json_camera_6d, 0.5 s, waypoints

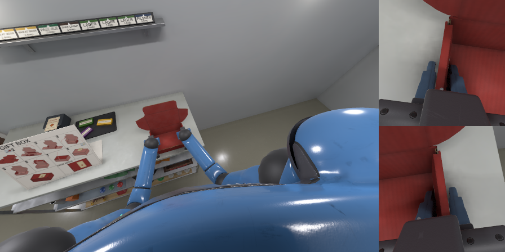R -44 49 936, -10 -3 100, 95 -31 8, 25. L -262 111 899, -26 5 96, 95 -18 26, 22. Base. Head -17 58. Camera 845, 0 -54 -84
{"right": {"position": [-0.044, 0.049, 0.936], "rotation": [-0.310, -0.949, -0.056, 0.946, -0.314, 0.082], "gripper": 0.025}, "left": {"position": [-0.262, 0.111, 0.899], "rotation": [-0.186, -0.983, 0.003, 0.948, -0.179, 0.263], "gripper": 0.022}, "base": [0.000, 0.000, 0.000], "head": [-0.298, 1.008]}

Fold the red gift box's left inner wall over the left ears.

{"right": {"position": [-0.043, 0.045, 0.939], "rotation": [-0.306, -0.949, -0.072, 0.947, -0.311, 0.084], "gripper": 0.064}, "left": {"position": [-0.263, 0.106, 0.904], "rotation": [-0.188, -0.981, -0.043, 0.950, -0.193, 0.247], "gripper": 0.062}, "base": [0.000, 0.000, 0.000], "head": [-0.298, 1.009]}
